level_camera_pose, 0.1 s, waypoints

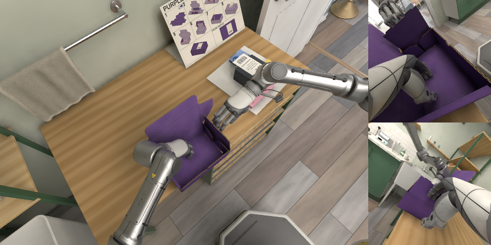R 99 725 345, -39 87 -31, -69 -50 -53, 63, tips 12 12 134, 25 90 135, 7 93 135, -11 90 131. L -85 805 232, -9 99 -7, -77 -11 -63, 45, tips 14 -20 134, 25 -81 136, 6 -81 135, -11 -82 131. Base. Camera 1627, -8 89 44, 100 9 0
R525681336461587469431450447063t500500500i500500500m500500500r500500500 L479701308491599493423489437045t500500500i500500500m500500500r500500500 B500500500

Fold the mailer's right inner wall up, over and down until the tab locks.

R523681335460587469431450448071t499496500i500504500m500506500r500503500 L479704307489599492423486437050t500500499i502489501
